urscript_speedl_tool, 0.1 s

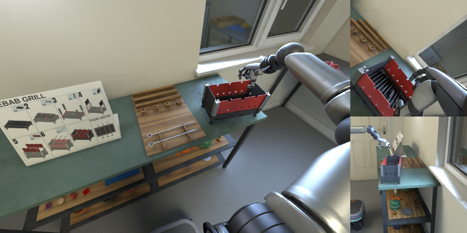R 313 364 532, -5 100 4, -28 -5 96, 35, tips 13 7 95, 13 73 98, 5 37 63, -8 34 55. Base. Head -18 48. Camera 622, 0 74 67, 100 0 0

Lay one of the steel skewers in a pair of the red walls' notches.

speedl(in_tool([0.238, 0.008, 0.092, -0.03, -0.06, 0.25]), a=5)
rq_move(188)
set_thumb([0.001, 0.039, 0.001])
set_index([0.002, -0.039, -0.002])
set_middle([0.000, 0.000, 0.000])
set_ring([0.000, 0.000, 0.000])
set_base([0.000, 0.000, 0.00])
set_head([0.00, 0.00])
